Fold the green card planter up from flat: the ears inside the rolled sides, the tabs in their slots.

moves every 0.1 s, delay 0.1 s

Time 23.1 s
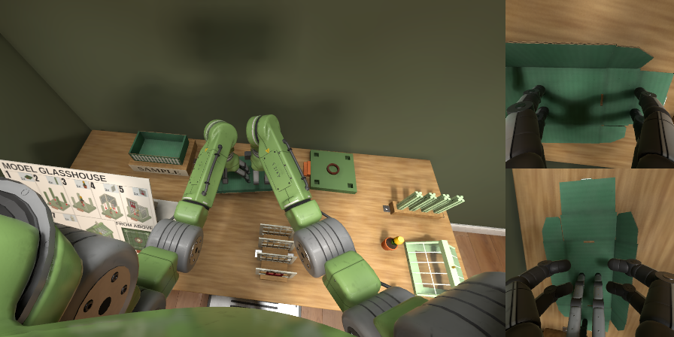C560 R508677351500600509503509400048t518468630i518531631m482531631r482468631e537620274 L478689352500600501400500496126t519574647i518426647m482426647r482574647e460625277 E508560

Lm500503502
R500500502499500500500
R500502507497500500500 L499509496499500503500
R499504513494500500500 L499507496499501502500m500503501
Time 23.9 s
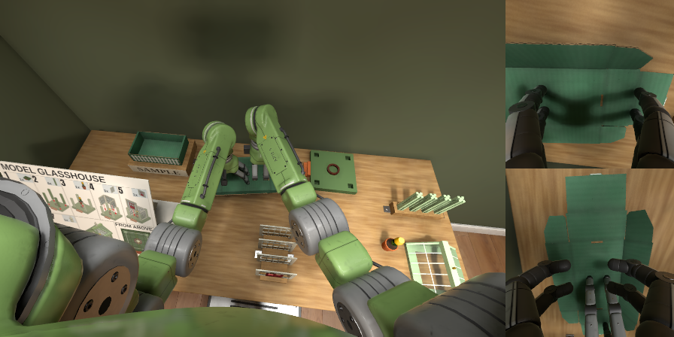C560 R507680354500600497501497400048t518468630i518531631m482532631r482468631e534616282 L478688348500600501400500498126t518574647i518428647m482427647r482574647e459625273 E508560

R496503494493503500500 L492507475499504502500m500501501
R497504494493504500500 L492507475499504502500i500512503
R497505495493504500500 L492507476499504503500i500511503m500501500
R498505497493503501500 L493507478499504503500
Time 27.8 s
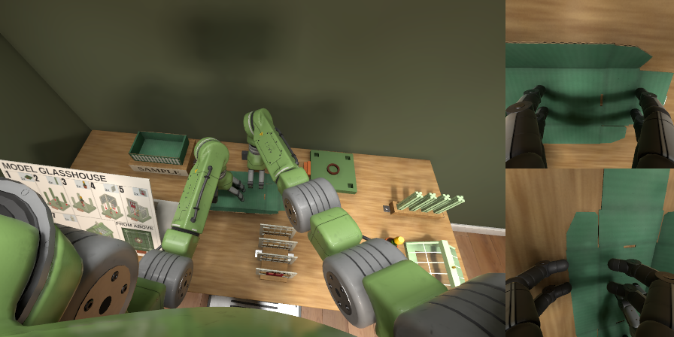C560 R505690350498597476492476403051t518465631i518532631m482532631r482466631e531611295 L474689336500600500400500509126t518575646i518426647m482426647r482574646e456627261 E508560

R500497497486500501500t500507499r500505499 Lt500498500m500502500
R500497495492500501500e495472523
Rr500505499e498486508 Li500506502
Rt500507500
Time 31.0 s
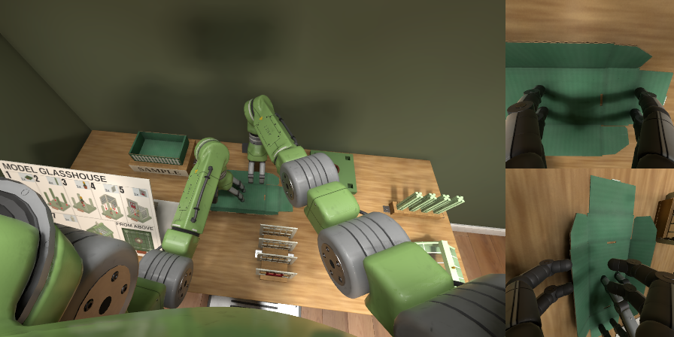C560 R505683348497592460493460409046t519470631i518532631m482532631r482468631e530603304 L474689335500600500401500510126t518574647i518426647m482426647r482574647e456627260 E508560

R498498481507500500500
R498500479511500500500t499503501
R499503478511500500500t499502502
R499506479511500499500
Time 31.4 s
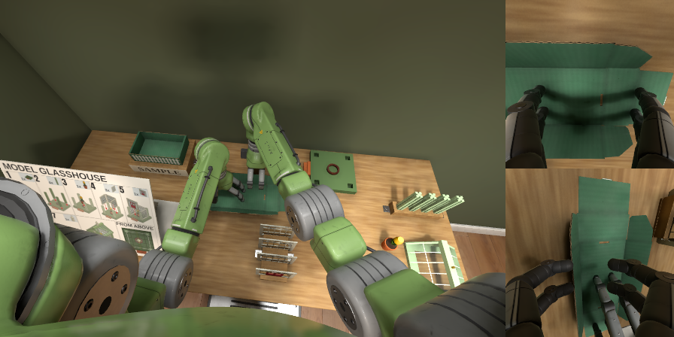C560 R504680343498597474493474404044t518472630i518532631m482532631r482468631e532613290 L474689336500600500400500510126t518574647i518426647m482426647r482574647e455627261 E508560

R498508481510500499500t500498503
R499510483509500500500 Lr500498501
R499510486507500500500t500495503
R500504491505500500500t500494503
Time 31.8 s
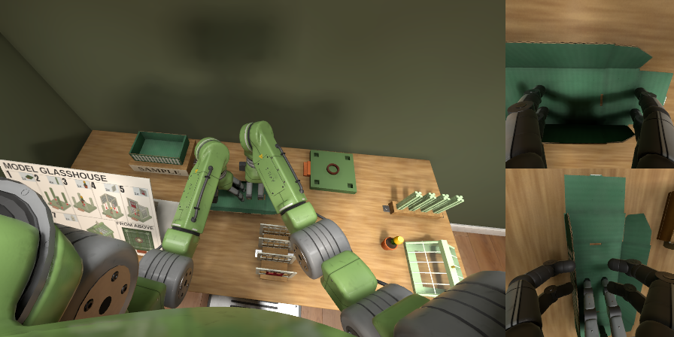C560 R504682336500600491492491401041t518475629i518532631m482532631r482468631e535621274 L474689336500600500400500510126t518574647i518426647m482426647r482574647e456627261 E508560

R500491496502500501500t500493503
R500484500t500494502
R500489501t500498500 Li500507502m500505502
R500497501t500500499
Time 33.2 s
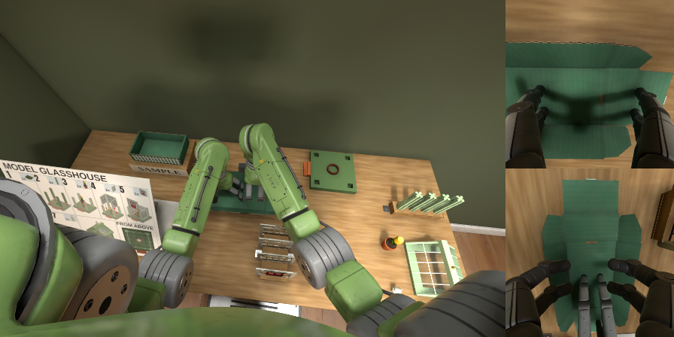C560 R504678335499600494492494401048t518468630i518532631m482532631r482468631e537622270 L474689336500600500400500510126t518574647i518426647m482426646r482574647e456627261 E508560

R508500503501500500500t500496507i500508510m500508510r500492510
R517498505502500500500t500489515i500512515m500512515r500488515
R524497507502500500500t500487513i500512511m500511511r500489511
R527497507503500500500i500508506m500507506r500493506
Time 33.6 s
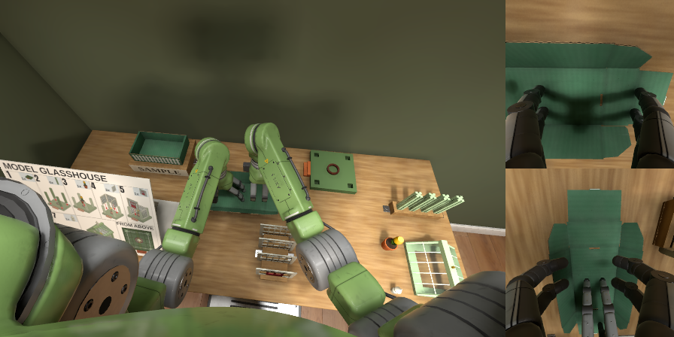C560 R508677336499600496492495400067t518460642i518543643m482543643r482457643e538623269 L474689336500600500400500510126t518574647i518426647m482426646r482574647e456627261 E508560

R528496508503500499500 Lm500504502
R529497509503500499500
R525503508503501500500t500498500
R519509507 Lt500498500r500499501
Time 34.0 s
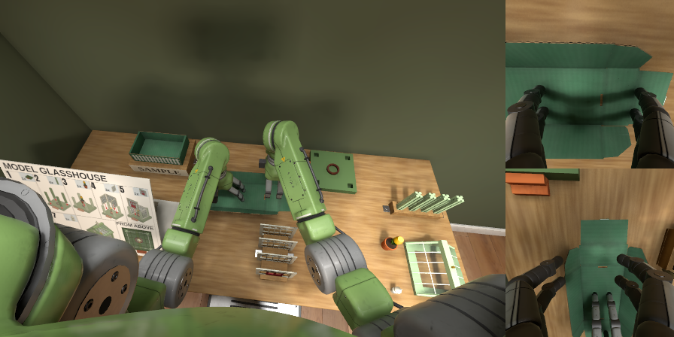C560 R520676339500600500492500400079t518453647i518548647m482548647r482452647e542623267 L474689336500600500400500510126t518574647i518426647m482426647r482574647e456627261 E508560

R513513505501500499500
R508515504501500499500
R504515503
R501515502 Lr500498500
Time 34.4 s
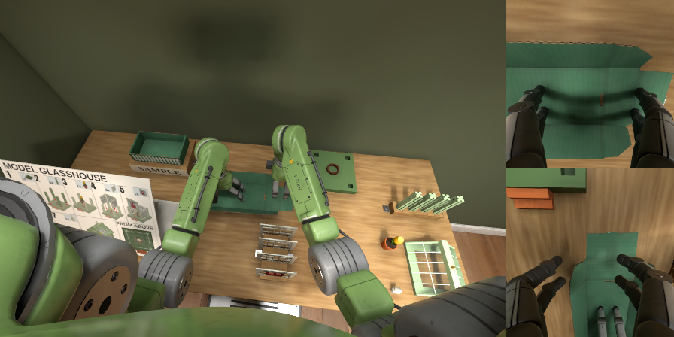C560 R525681341500600502491502400081t518452647i518548647m482548647r482452647e544625266 L474689336500600501400500510126t518574646i518426647m482426647r482574647e455627261 E508560

R499511493
R497505482 Li500506502
R494498478 L500511497
R491493479
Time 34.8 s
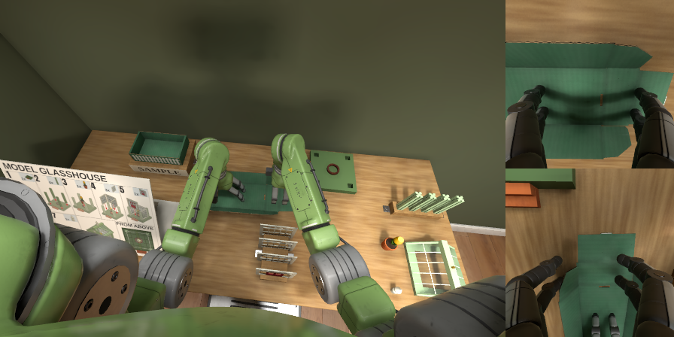C560 R524685336500600502491502400081t518452647i518548647m482548647r482452647e545627262 L474689336500600501400500510126t518574646i518426647m482426647r482574646e456627261 E508560

R485493484 Lt500498502
R479494490
R477497499
R479501506 Lt501498501
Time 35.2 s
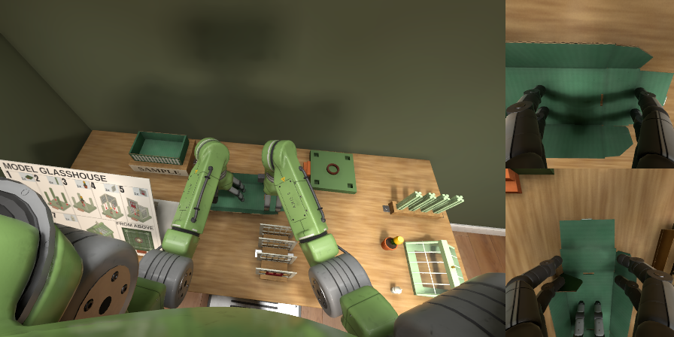C560 R517682330501600502491503400081t518452647i518548647m482548647r482452647e544628258 L474689336500600501400500510126t518574647i518426647m482426647r482574646e455627261 E508560

R485505511
R491506514
R496504511 Lt500498500
R500501504
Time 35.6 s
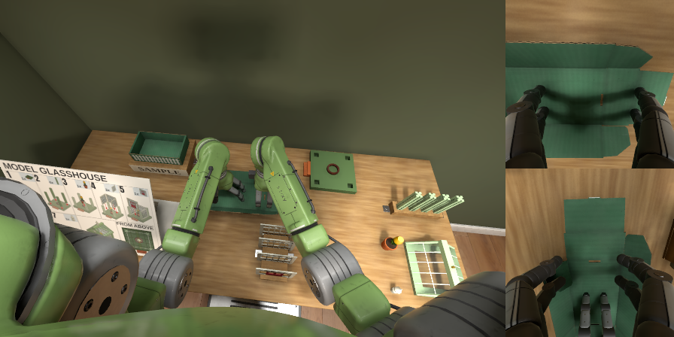C560 R511683335501600502491502400081t518452647i518548647m482548647r482453647e541627263 L474689336500600501400500510126t519574647i518426647m482426647r482574646e456627261 E508560

R510498495r500499500 Lm500503501
R521495488 Lr500498501
R529494488
R534495493
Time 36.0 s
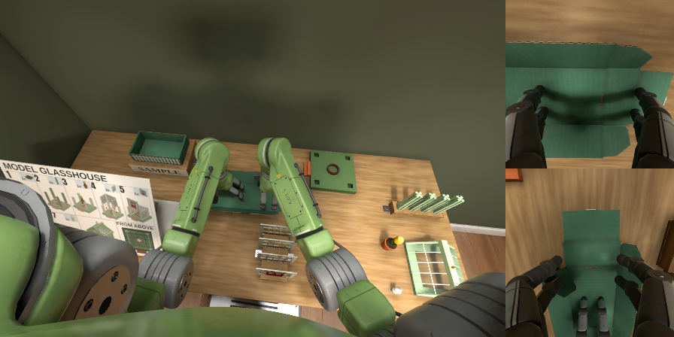C560 R517682332500600502491502400081t518452647i518548647m482548647r482452647e543627260 L474689336500600501400500510126t519574646i518426646m482426647r482574646e456627261 E508560

R532498491
R525500485
R510504480 Li500505502
R496509478
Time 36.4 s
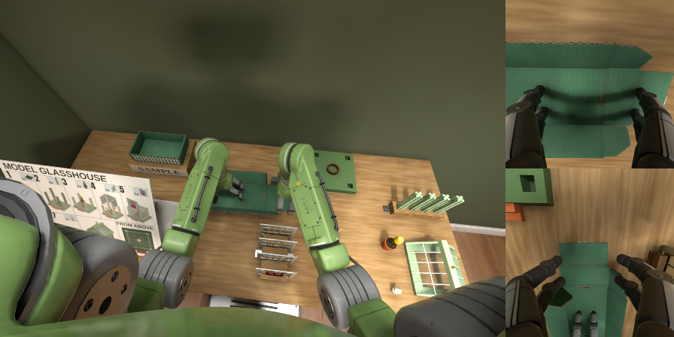C560 R529681326500600503491503400081t518452647i518548647m482548647r482452647e547628252 L474689336500600501400500510126t519574646i518426647m482426647r482574646e455627261 E508560

R488511486
R487509498
R491505510
R497502518
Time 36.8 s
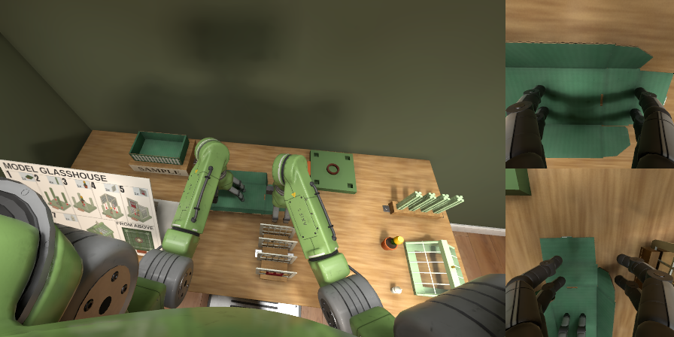C560 R524684322500600502491502400081t518452647i518548647m482548647r482452647e548629248 L474689336500600501400500510126t519574646i518426646m482426647r482574647e456627261 E508560

R497497521
R494493522
R488493519 Lt500498501
R481494515
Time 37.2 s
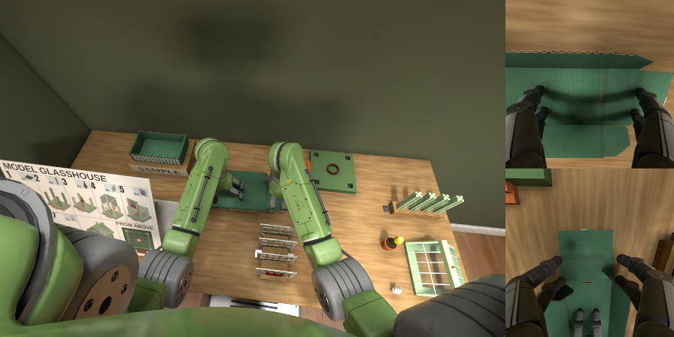C560 R522683330500600502491502400081t518452647i518548647m482549647r482452647e546628256 L474689336500600501400500510126t519574646i518426646m482426647r482574647e455627261 E508560

R478497507
R479501499
R484505492 Lm500503501
R489506489
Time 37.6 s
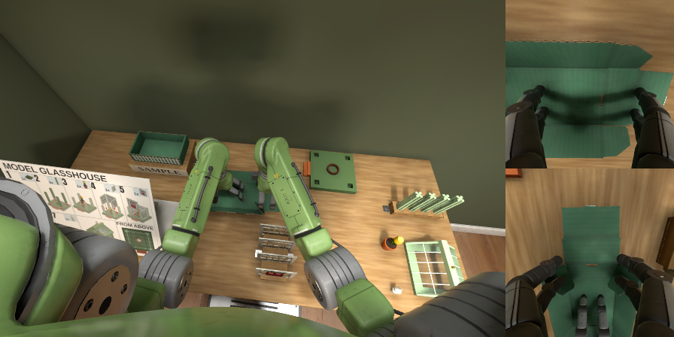C560 R513682332501600502491502400081t518452647i518548647m482548647r482452647e542627261 L474689336500600501400500510126t518574647i518426646m482426647r482574647e456627261 E508560

R495505492
hold
R508498503
R518494507m500501499
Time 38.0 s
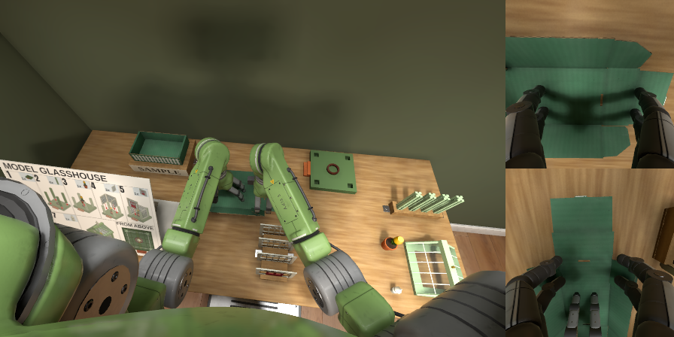C560 R511683329500600502491502400081t518452647i518548647m482547647r482452647e542628259 L474689336500600501400500510126t518574647i518426646m482426646r482574647e456627261 E508560

R527492507m500501500
R532492504 Li500505503
R530491500
R525488499 Lt500498501r500498501
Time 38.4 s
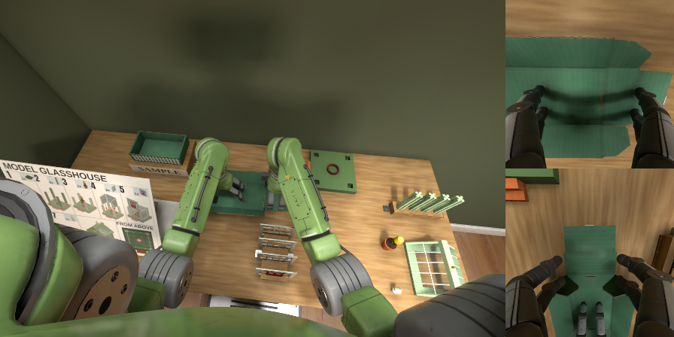C560 R523680331500600502491502400081t518452647i518548647m482548647r482452647e545627258 L474689336500600500400500510126t518574647i518426647m482426646r482574647e456627261 E508560

R516491500
Li500505502r500498501
R501500501
hold
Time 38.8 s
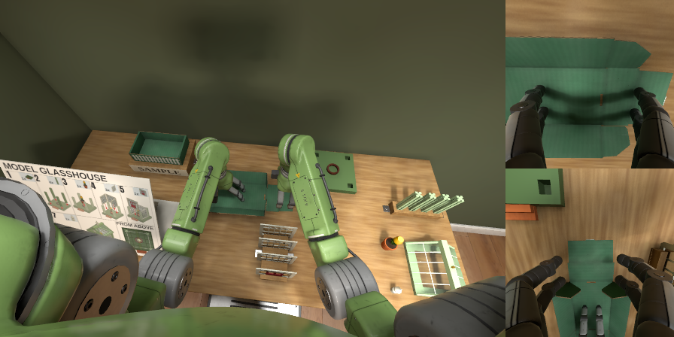C560 R528677331500600502491502400081t518452647i518548647m482548647r482452647e547626256 L474689336500600500400500510126t518574647i518426647m482426646r482574647e456627261 E508560

Rt500502500i500498500m500499500r500502500
R503499501499510501500t500507496i500493496m500493496r500507495 Li500505501m500503502
R507498501498522503500t500511491i500488490m500488490r500512489 Lt500499500
R509498501497528504500t500511488i500487485m500487486r500513485
R508499500496529504500t500512488i500489488m500489488r500511489
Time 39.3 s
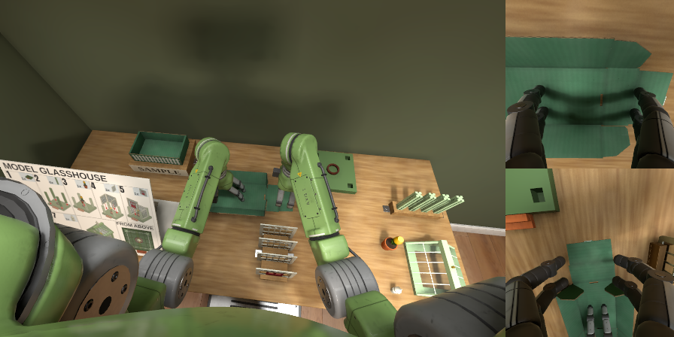C560 R529676331499600501476501403065t518459643i518540642m482540642r482460642e547627257 L474689336500600500400500510126t518574647i518426646m482426647r482574647e456627261 E508560

R507501500496530504500t500509492i500490493m500490493r500510494
R507502500496530504500i500491498m500491497r500508498 Lm500503501
R506503501497529504500t500502499i500495500m500496500r500504500
R505506501497529504500t500504500i500497500m500496500r500503500
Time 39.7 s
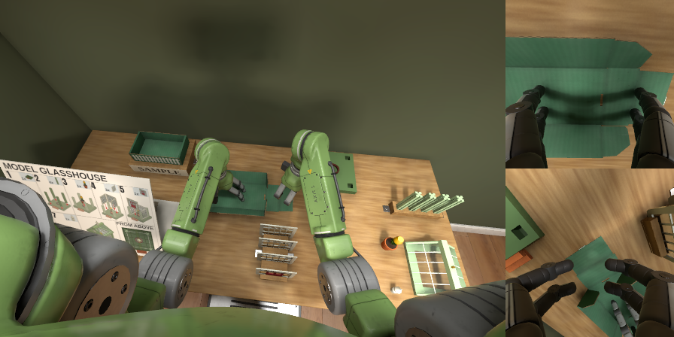C560 R532676330492600498436493423039t518472631i518526630m482527631r482474631e548628257 L474689336500600501400500510126t518574646i518426646m482426647r482574647e455627261 E508560

R504510500496529504500t500499503m500499500
R503512500496529504500t500504498i500490496m500490496r500510496 Lt500498501
R502513501497529504500t500502499i500499500m500498500r500501500
R502514501497530504500t500507497i500494498m500494498r500506498 Lm500503501
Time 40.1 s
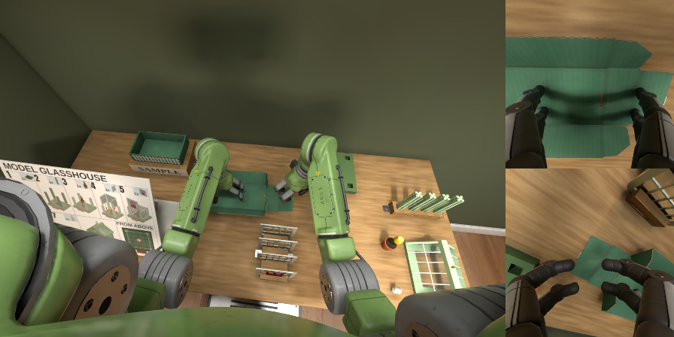C560 R534680330485599498410485458032t518474632i518522630m482522630r482478630e550631256 L474689336500600501400500510126t518574646i518426646m482426647r482574647e455627261 E508560

R502514501497530504500t500501501i500504502m500504502r500496502
R501514500496529504500
R501516500497519502500 Li500505503
R501518500499507501500 Lr500498500
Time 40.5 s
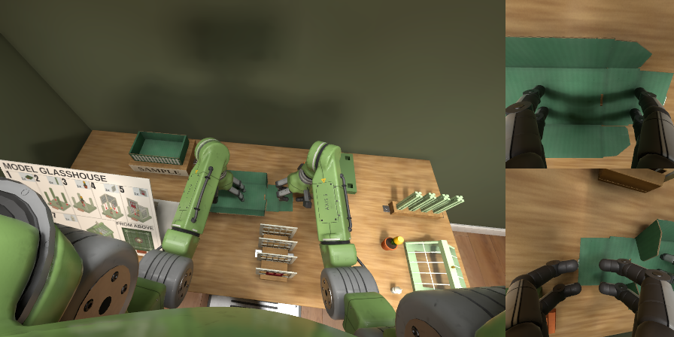C560 R534686330479598501402479502028t518477631i518521630m482521630r482479630e551634254 L474689336500600501400500510126t518574647i518426646m482426647r482574647e455627261 E508560

R500516500
R500512501 Li500505502
R500506501
Lr500499501
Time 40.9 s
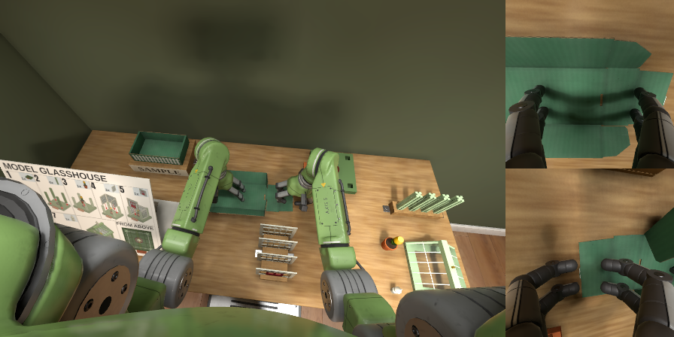C560 R534692330478597502403478508030t518477631i518523631m482523631r482477630e551636253 L474689336500600500400500510126t518574647i518426647m482426647r482574646e456627261 E508560

R501503500500500500500
hold
R500503500
R499503500r500498501
R497503499
R494503499
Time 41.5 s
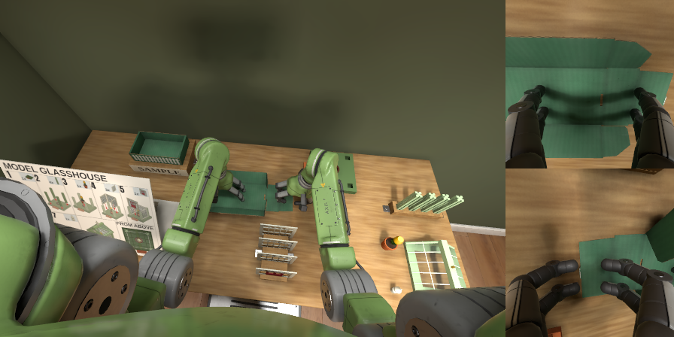C560 R534692331478598502403478508029t518477630i518523631m482523631r482478630e551636253 L474689336500600500400500509126t518574647i518426647m482426647r482574647e456627261 E508560

R492503500t501499501
R494503500
R496504500 Li500505501m500503501
Rt500502501
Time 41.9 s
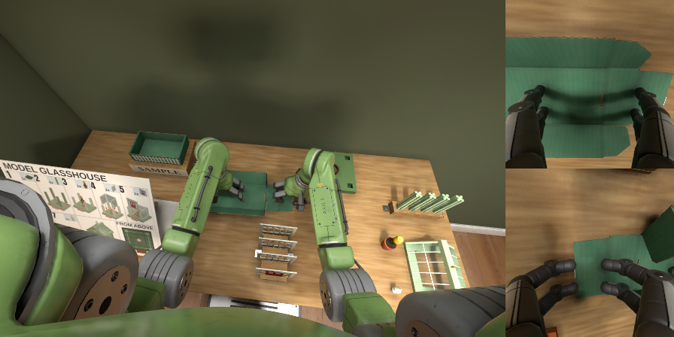C560 R532692331479598502403478508032t519475631i518523631m482523631r482475631e550636253 L474689336500600500400500509126t518574647i518426647m482426647r482574647e455627261 E508560

Li500504501
Rt500503501r500502500
R498503499500500506500t500504501r500503500 Li500504502r500498501
R498501499500500513500
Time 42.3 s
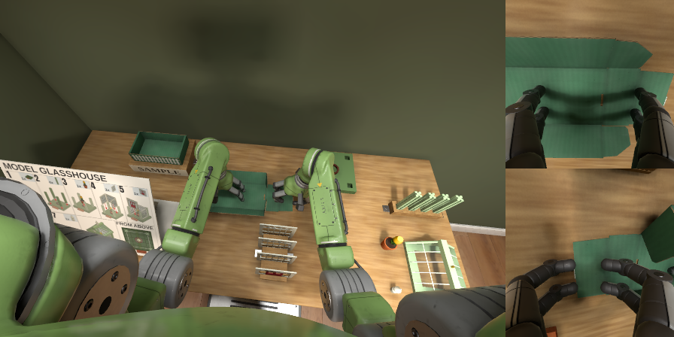C560 R532692331479598502403479508032t519475631i518523631m482523631r482475631e550636254 L474689336500600501400500509126t518574647i518426646m482426647r482574647e455627261 E508560

R498500499500500512500t500503499i500498499m500498499r500503499
R498499499500500507500t500505498i500495498m500494498r500506497
R497500499500500504500t500505497i500493497m500493497r500508496
Ri500496498m500496498r500506497 Lm500502501
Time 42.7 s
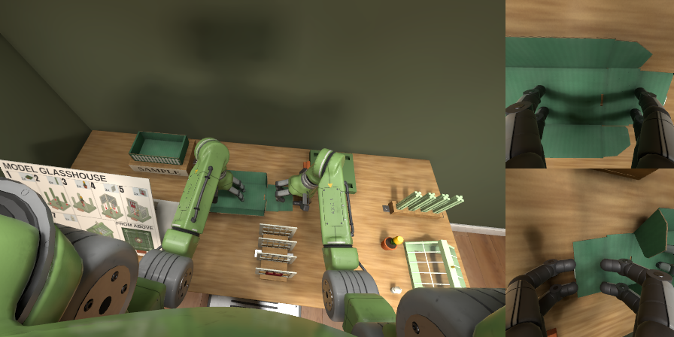C560 R532690331467594503406467508030t519475631i518521630m482521630r482475631e551636253 L473689336500600501400500510126t518574647i518426646m482426647r482574647e455627261 E508560

Rt500503499i500499500m500499500r500504499 Lr500497501
Rt500502500i500502501m500502501r500503500 Li500503502
Rt500501500i500503502m500503502r500502500
R496498499i500503501m500503501r500502499
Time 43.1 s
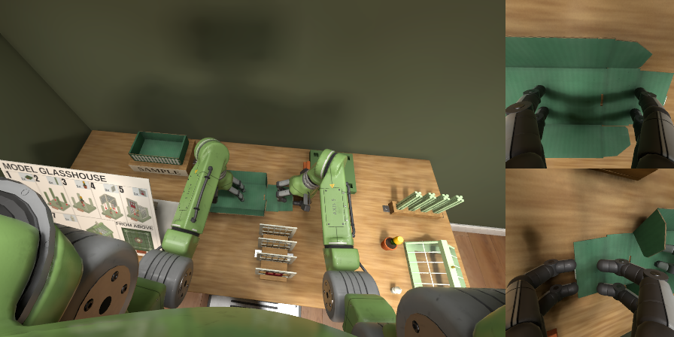C560 R532690331465594503407465508026t519475630i518518629m482517629r482475631e551636252 L473689336500600501400500510126t518574647i518426646m482426647r482574647e455627261 E508560

R496496499i500503501m500503501r500502499
R495494500
R494494500t500502500
R493493500
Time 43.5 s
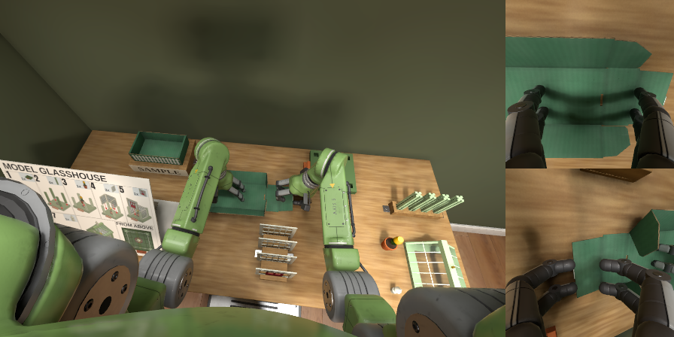C560 R531688331465594503407465508031t519474631i518521630m482521630r482474631e551636252 L473689336500600500400500510126t518574647i518426647m482426646r482574647e455627261 E508560

R492493500t499504499i500499500m500499500r500504499 Lr500498500
R491494500t499505498i500497499m500497499r500507498
R490495500t500506498i500496498m500496498r500508498 Lt500499500
R488496501t500502501i500503501m500503501r500505500 Lr500498501
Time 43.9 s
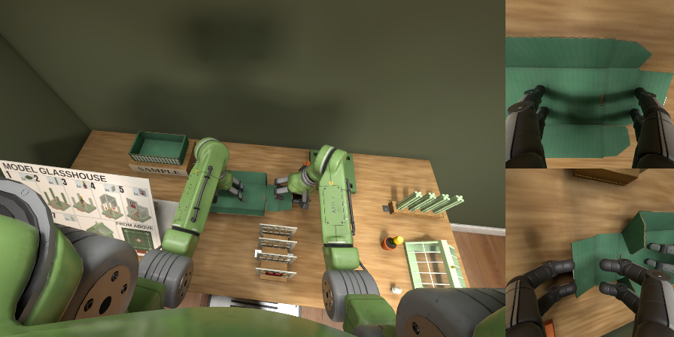C560 R530685331465594503407465508029t518475630i518520630m482520630r482472630e551635253 L473689336500600500400500509126t518574647i518426647m482426647r482574646e455627261 E508560

R486496501r500506501
R485497500t500499502
R487499500r500507502 Lt500498501
R500500499t500497502r500507502
